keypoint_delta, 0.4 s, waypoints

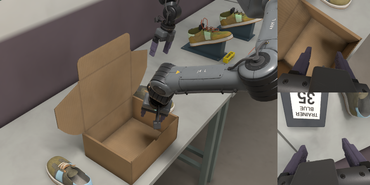R 102 761 1376, -25 97 -4, -72 -22 -66, 88. L 53 763 899, -10 88 46, 96 21 -18, 60. Base. Camera 930, 0 59 81, 100 0 0

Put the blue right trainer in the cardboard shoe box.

R486552327453476561495504521 L462490435546503437563526491 B500500500
